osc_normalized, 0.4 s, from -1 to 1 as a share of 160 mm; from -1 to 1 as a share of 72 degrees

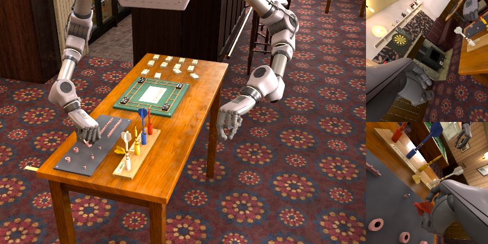R 256 -214 46, 31 -2 -95, 23 97 5, 1, tips 15 33 108, 21 53 109, 5 44 63, -12 42 56, -27 39 52. L 350 301 213, 43 -6 -90, -55 78 -31, 12, tips 15 -33 124, 22 -61 125, 5 -60 125, -11 -40 66, -27 -38 59. Base. Camera 1472 305 940, -85 -11 -52, -15 99 2

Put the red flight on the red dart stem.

[-0.281, 0.326, 0.267, 0.085, -0.250, 0.132, 1.00, 0.000, 0.000, 0.000, 0.000, 0.000, 0.000, 0.000, 0.000, 0.000, 0.000, 0.000, 0.000, -0.001, 0.006, -0.004, 0.000, 0.000, 0.000, 0.000, 0.000, 0.000, 0.74, 0.000, 0.000, 0.000, 0.000, 0.000, 0.000, 0.000, 0.000, 0.000, 0.000, 0.000, 0.000, 0.000, 0.000, 0.000, 0.000, 0.000, 0.000]
